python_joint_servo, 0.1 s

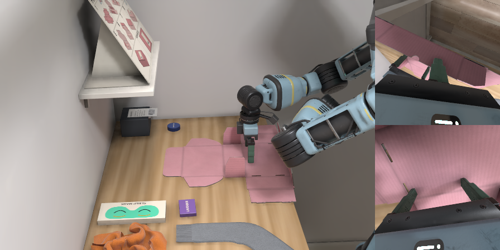R joints 55 20 -57 75 46 -89 22, 493 -155 795, 0 0 -100, -33 94 0, 110. L joints 64 -2 -99 99 20 -92 127, 338 -110 847, 53 -9 -84, -31 90 -29, 0. Torso joints 503. Base. Camera 79 1449 1716, 34 -83 -44, -93 -35 -5
right.servo_j([0.957, 0.355, -0.987, 1.308, 0.798, -1.559, 0.386])
right.gripper.move(0.110)
left.servo_j([1.117, -0.032, -1.724, 1.724, 0.344, -1.606, 2.210])
left.gripper.move(0.000)
torso.move(0.503)
base.move(0.000, 0.000, 0.000)

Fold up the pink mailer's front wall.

right.servo_j([0.950, 0.351, -0.993, 1.282, 0.798, -1.539, 0.367])
left.servo_j([1.130, 0.003, -1.703, 1.669, 0.347, -1.532, 2.161])
torso.move(0.502)
